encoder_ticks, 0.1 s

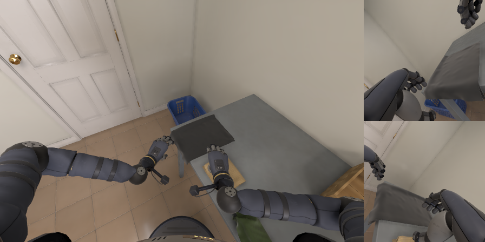R joints 24 45 -84 127 -39 -80 91, 408 -122 116, 49 1 -87, 87 2 49, 56, tips 15 12 124, 21 82 125, 4 82 125, -13 83 121, -28 85 110. L joints 58 38 -118 105 -42 -55 118, 485 68 61, 48 -24 -84, -76 37 -54, 56, tips 15 -12 124, 21 -82 125, 4 -82 125, -13 -83 122, -28 -85 110. Torso joints 805. Base. Head 0 50. Camera 127 0 712, 64 0 -77, 0 -100 0
2317,2559,1095,3494,1609,1139,3083,56,15,12,124,21,82,125,4,82,125,-13,83,121,-28,85,110,2705,2484,708,3241,1574,1420,3387,56,15,-12,124,21,-82,125,4,-82,125,-13,-83,122,-28,-85,110,805,0,0,2048,2049,2617

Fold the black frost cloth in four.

2287,2477,1075,3453,1546,1084,3077,59,15,10,124,21,83,125,4,83,125,-13,84,121,-28,86,110,2713,2505,710,3205,1511,1489,3440,58,15,-11,124,21,-83,125,4,-82,125,-13,-84,122,-28,-85,110,805,0,0,2048,2049,2617
